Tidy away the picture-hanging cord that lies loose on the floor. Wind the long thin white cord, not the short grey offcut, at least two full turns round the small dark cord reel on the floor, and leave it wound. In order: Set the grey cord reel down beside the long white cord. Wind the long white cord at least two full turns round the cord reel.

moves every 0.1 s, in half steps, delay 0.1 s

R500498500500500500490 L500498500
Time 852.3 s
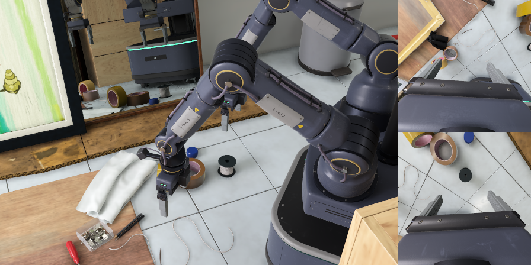C542 R530802609500600500541500591110e558672592 L484790506500600500541500591110e520663488

R500512500
R501534502
R499558503
R497576504
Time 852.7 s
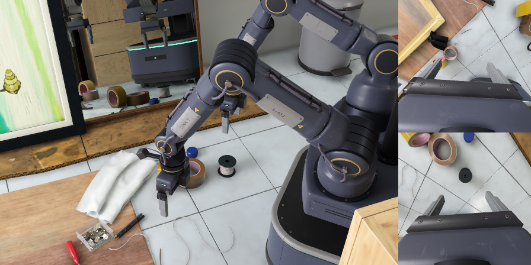C542 R530807610500600500541500591100e557675592 L484790506500600500541500591110e519663488

R498588505
R498588505
R500584504
R499572503
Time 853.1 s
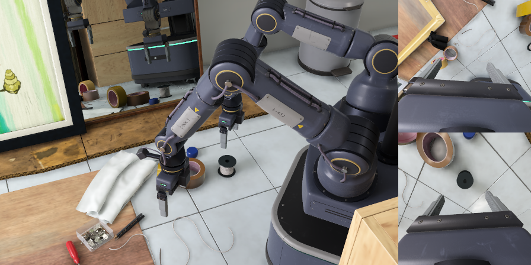C542 R529826611501600500541500591100e552692596 L484790506500600500541500591110e520663488

R499556503
R499542503
R499528503
hold
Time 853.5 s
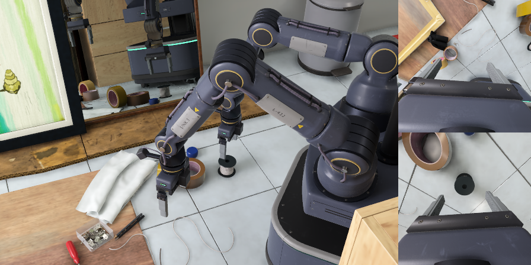C542 R529838611500600500541500591100e550704598 L484790506500600500541500591110e520663488

hold
hold
hold
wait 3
R500518500
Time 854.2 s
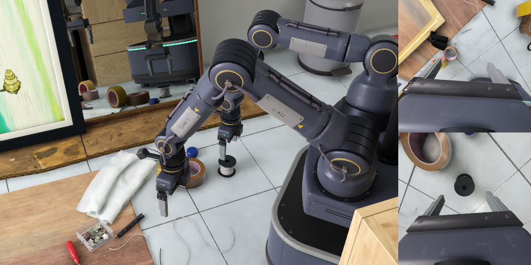C542 R529839611500600500541500591100e550706598 L484790506500600500541500591110e520663488

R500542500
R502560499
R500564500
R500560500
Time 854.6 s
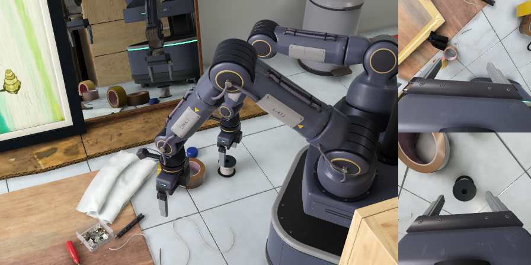C542 R529847611500600500541500591100e550714598 L484790506500600500541500591110e520663488

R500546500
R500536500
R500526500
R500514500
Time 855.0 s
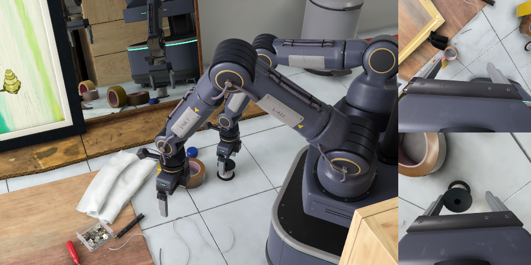C542 R529858611500600500541500591100e552725597 L484790506500600500541500591110e520663488

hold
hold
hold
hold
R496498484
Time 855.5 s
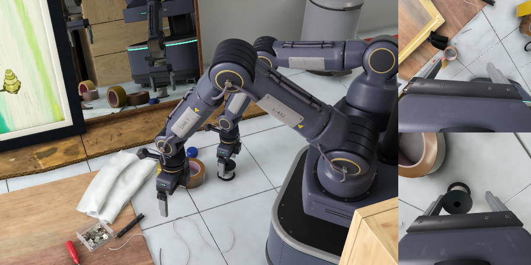C542 R529860611500600500541500591100e552728597 L484790506500600500541500591110e520663488

R495498469
R497498477
hold
R502500499
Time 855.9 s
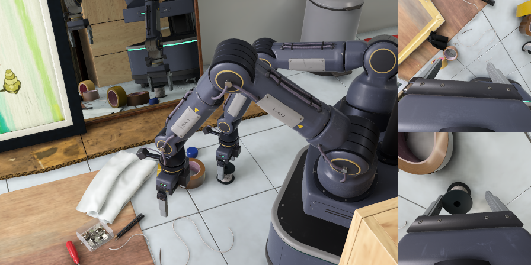C542 R528860607500600500541500591100e551727594 L484790506500600500541500591110e520663488

hold
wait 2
R500498487500500500492
R500498478
R500498482
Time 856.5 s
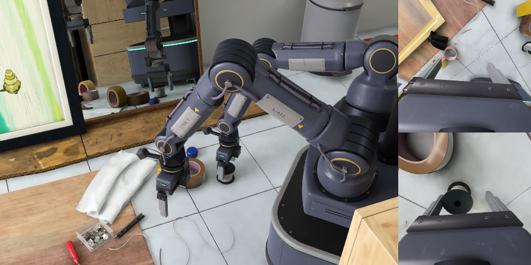C542 R528860606500600500541500591100e551727593 L484790506500600500541500591110e520663488

hold
R500500500500500500493
hold
R500498500500500500493
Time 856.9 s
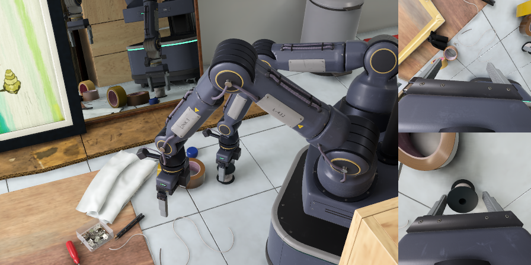C542 R528860604500600500541500591085e550727592 L484790506500600500541500591110e520663488

hold
R500498500501500502493
hold
R500498500500500500493
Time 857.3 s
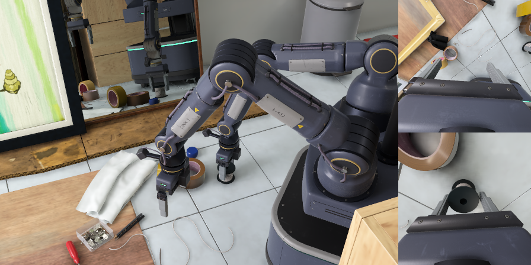C542 R528860604500600500541500591071e550727592 L484790506500600500541500591110e520663488

hold
R500500500500500500493
hold
R500500500500500500493
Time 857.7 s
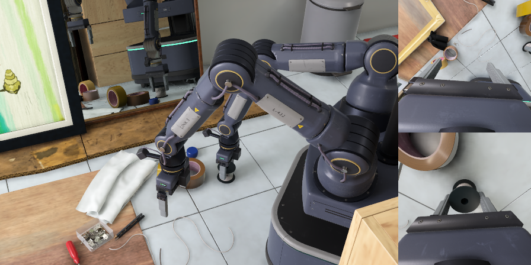C542 R528860604500600500541500591066e550727592 L484790506500600500541500591110e520663488

R501496497
R498482488
R490466472
R480462445
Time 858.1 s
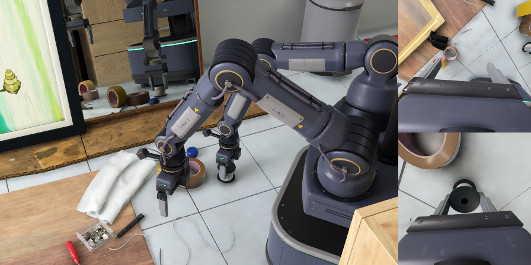C542 R528857602500600500541500591066e550725591 L484790506500600500541500591110e519663488

R472470420
R470484407
R468494404
R467498402
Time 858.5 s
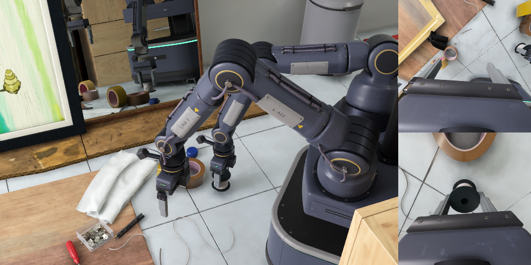C542 R522852584500600501541499591066e547720577 L484790506500600500541500591110e520663488

R467498402
R467500402
R469506406498500501500
R477518429
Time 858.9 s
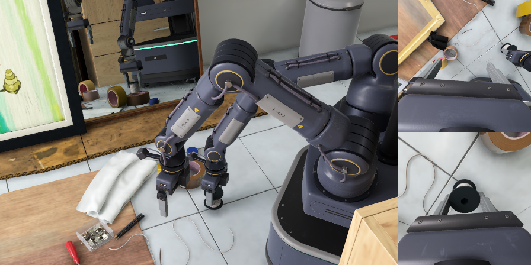C542 R515852565500600501541499591066e548722559 L484790506500600500541500591110e520663488

R485528458
R492530480
R496524488500500500516
R500512496
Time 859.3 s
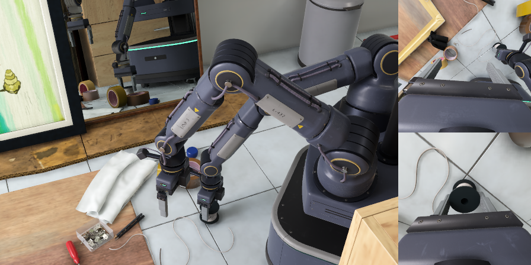C542 R512858554500600500542500591066e551731552 L484790506500600500541500591110e520663488

hold
R498498501499500503500
hold
hold
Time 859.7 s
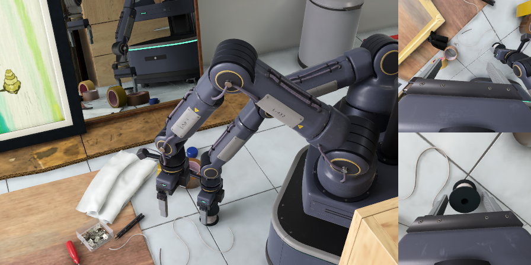C542 R511860554500600500541500591082e551733552 L484790506500600500541500591110e520663488

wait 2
R502462499e494460488 L507508505500504500460
R501424502 L517522511500508500460
R504404512 L525534518500512500460
R517402527 L533546524500516500460
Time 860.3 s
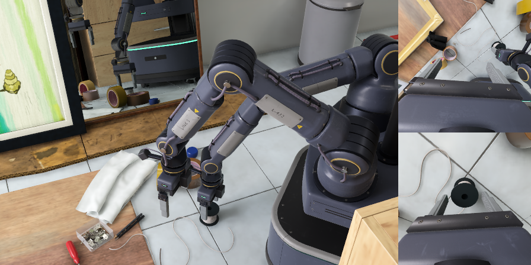C542 R511854554500600500541500591082e550724551 L485791507500600500543500590109e519664489

R528418551 L542560530501520502460
R539434570 L550576535501526502460
R544446585 L556582539500528500467
R545452587 L554580539500528500500
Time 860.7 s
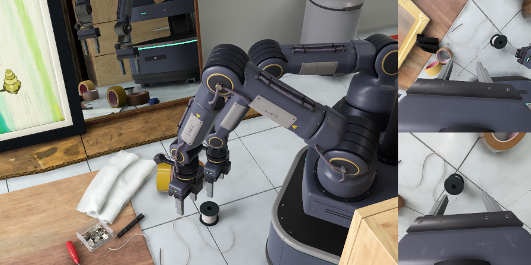C542 R517834564499600500541500591082e547703558 L495806514500600500557500582049e515673498

R547454586 L554580539500528500500
R547456586 L554580539501526502500
R548456588 L553580538501526502500
R547454591 L554580539500528500500
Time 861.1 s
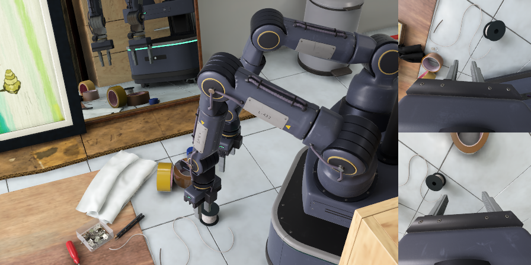C542 R527824583499600500541501591082e549690575 L506824522500600500573500568030e515688513

R546454589 L554580539500528500500
R545456587 L556582539501528502500
R542460577 L553580538501528502500
R537466567 L552578539500526500500
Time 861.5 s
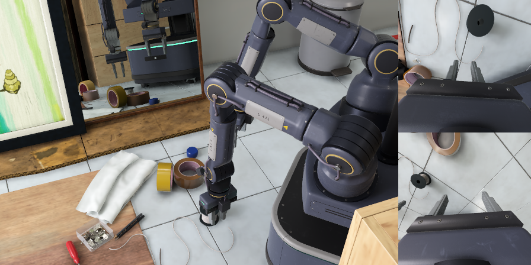C542 R536815600499600500541500591082e555679593 L517840530501600500585500553030e520706528

R527474551 L546574532500522500500
R519480537 L539570527500520500500
R510488520 L525560518501514502500
L514546511501506502500
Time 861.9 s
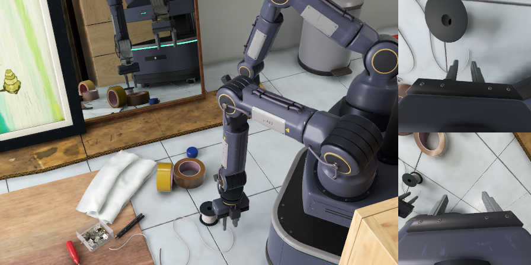C542 R543808615499600500541500591082e561674602 L529859538501600499594500535030e529722537

L506532503500502500500
L503520501
L500508500
L498500501
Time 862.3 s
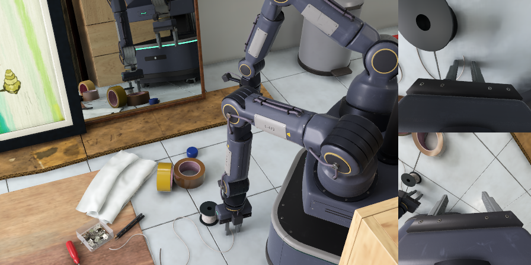C542 R544808615500600500541500591082e562673603 L530867540500600500595500532030e531730538

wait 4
L500500500
L500500500500500500497
hold
hold
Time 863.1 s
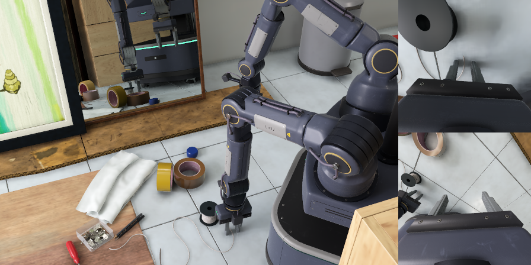C542 R544808615500600500541500591082e562674603 L530867540500600500595500532030e531730538

hold
L502502499500500500497
hold
L502502499500500500497
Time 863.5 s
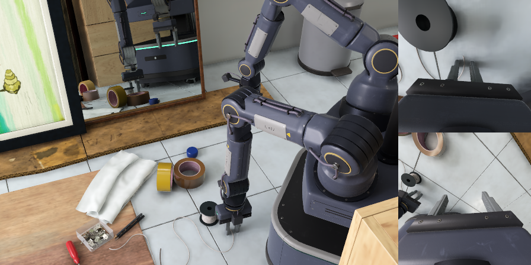C542 R544808615500600500541500591082e562674603 L530867540500600500595500532024e531730538

hold
L500502500500500500497
hold
L500502500500500500497
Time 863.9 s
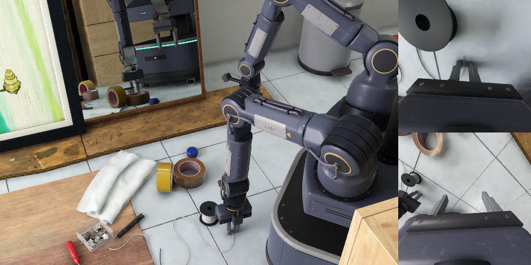C542 R544808615500600500541500591082e562674603 L530867540500600500595500532019e531730538

hold
L500502500500500500497
hold
L502502499500500500497
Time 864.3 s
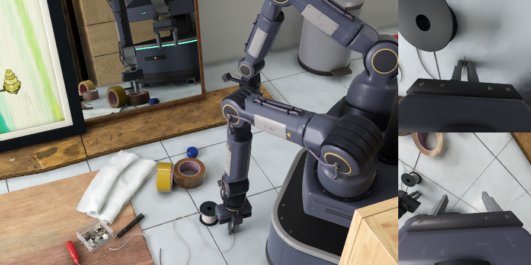C542 R544808615500600500541500591082e562674603 L530867540500600500595500532013e531730538

hold
L502502499500500500497
hold
L499498498500500500497
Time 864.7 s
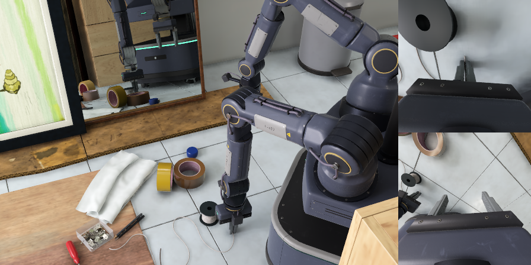C542 R544808615500600500541500591082e562674603 L530867540500600500595500532003e531730538

L495478496
L487450493
L478424489
L474408484
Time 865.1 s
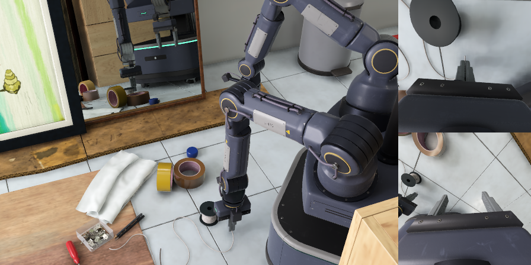C542 R544808615500600500541500591082e562674603 L529862539500600500595500532000e530725538

L468400481
L465400480
L464404478
L463404476
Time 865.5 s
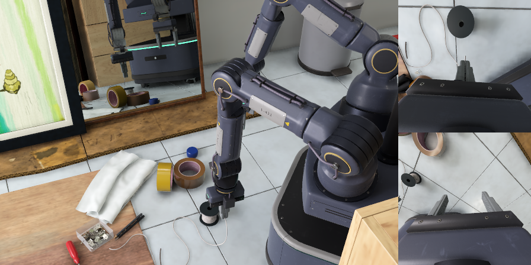C542 R544808615500600500541500591082e562674603 L521839534500600500595500532000e524704533

L460406476
L459406474
L458406475
L458404475
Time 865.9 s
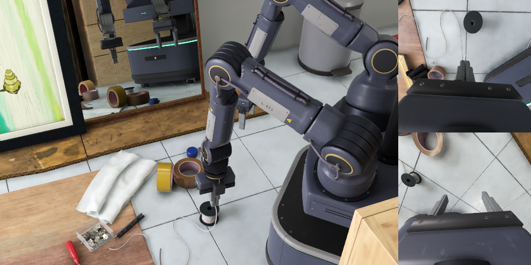C542 R544808615500600500541500591082e562674603 L513818529500600500595500532000e519684520

L458404475
L458408475
L458408475
L458406475
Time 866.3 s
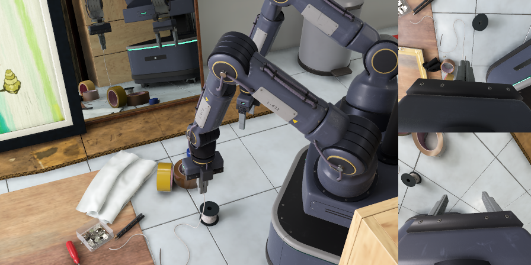C542 R544808615500600500541500591082e562674603 L504800524500600500595500532000e520667502

L458408475
L458408475
L460404476
L461406477
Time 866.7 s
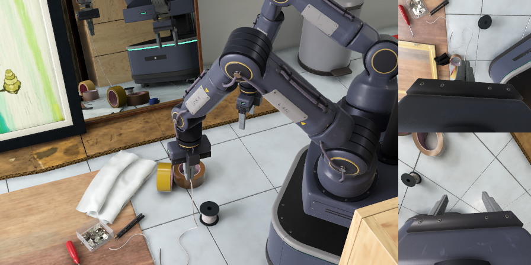C542 R544808615500600500541500591082e562674603 L494777518500600500595500532000e525655487

L461402477
L464402478
L467404479
L468402481
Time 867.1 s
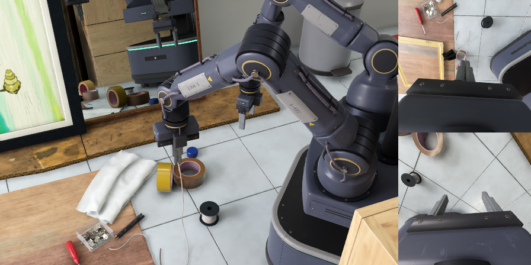C542 R544808615500600500541500591082e562674603 L486756513500600500595500532000e533647477

L474398484
L478398489
L484396499
L488394511
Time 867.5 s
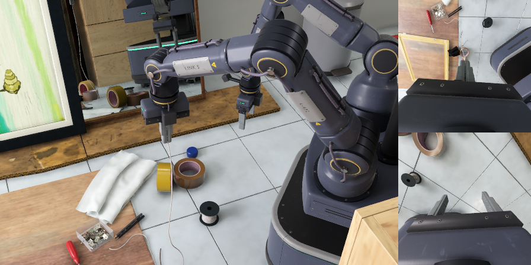C542 R544808615500600500541500591082e562674603 L480733510500600500595500532000e540642472

L489400522
L487402531
L484402540
L485408544
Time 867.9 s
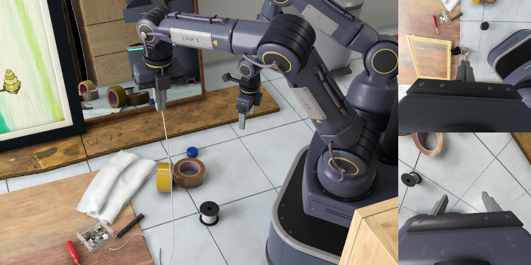C542 R544807615500600500541500591082e562674603 L477711515500600500595500532000e543640473

L483408549
L484410551
L483418549
L485428544
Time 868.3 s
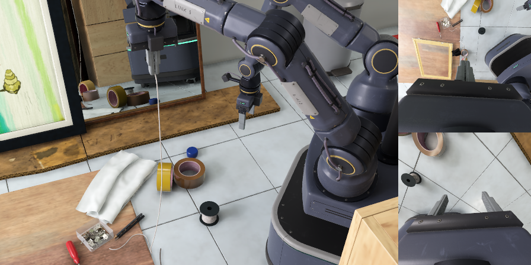C542 R544807615500600500541500591082e562674603 L473691526500600500595500532000e539642482

L488444538
L492458529
L496480513
hold
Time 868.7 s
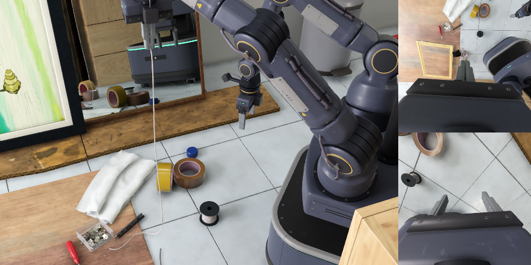C542 R544808615500600500541500591082e562674603 L471680533500600500595500532000e533649494

L500500500
hold
hold
hold
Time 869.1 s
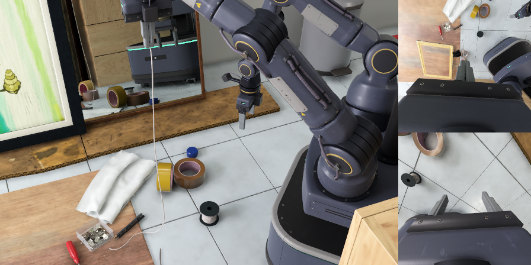C542 R544808615500600500541500591082e562673603 L471680533500600500595500532000e533649495

hold
hold
hold
hold
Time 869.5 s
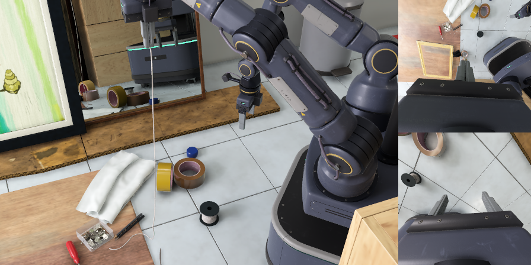C542 R544808615500600500541500591082e562674603 L471680533500600500595500532000e533649495

hold
hold
hold
hold
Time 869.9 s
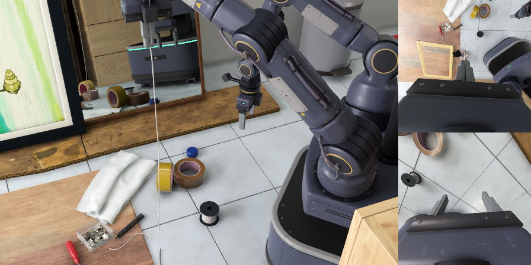C542 R544808615500600500541500591082e562674603 L471680533500600500595500532000e533649495

hold
hold
hold
hold
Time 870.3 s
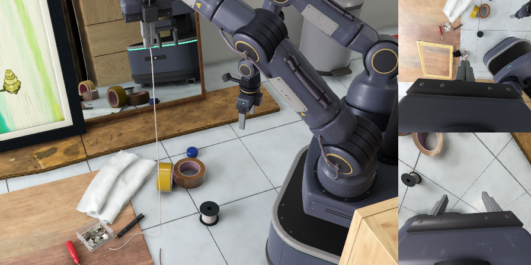C542 R544808615500600500541500591082e562674603 L471680533500600500595500532000e533649495

hold
hold
hold
hold
